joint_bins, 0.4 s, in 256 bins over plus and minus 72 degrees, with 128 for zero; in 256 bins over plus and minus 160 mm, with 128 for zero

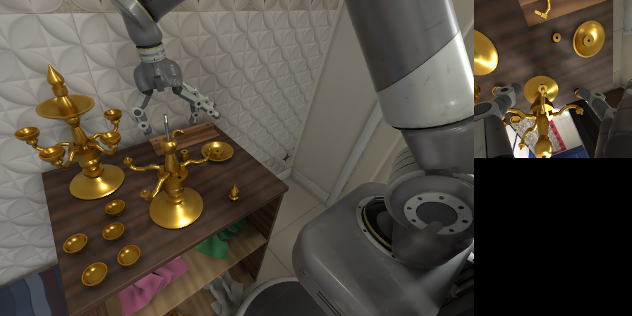R joints -19 32 5 87 -32 80 114, 604 186 221, -5 -14 -99, -33 -93 15, 103, tips 0 -70 176, 30 125 157, 0 57 178, -30 125 157. Torso joints 736. Base. Camera 57 399 571, 59 -50 -63, -59 -80 8

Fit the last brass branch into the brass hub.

130 131 127 130 129 114 132 119 128 137 128 128 128 128 128 115 117 128 128 128 128 128 128 128
